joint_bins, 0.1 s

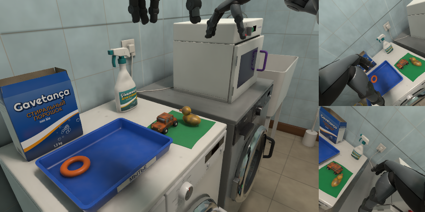R joints 99 46 -57 98 -107 98 -110, 500 35 313, 0 0 -100, 100 0 0, 96, tips 17 -13 122, 29 106 124, 6 107 125, -18 107 121. L joints 17 87 32 116 92 -101 26, 455 409 388, 0 0 -100, -100 6 0, 91, tips 17 8 123, 28 -99 125, 6 -101 125, -17 -101 121. Torso joints 618. Camera 212 734 396, 59 -69 -43, -77 -63 -4

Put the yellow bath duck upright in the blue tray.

128 128 128 128 128 128 128 255 128 128 128 128 128 128 128 128 128 128 128 128 128 122 122 134 130 135 119 192 128 124 127 128 133 128 128 131 128 128 131 128 128
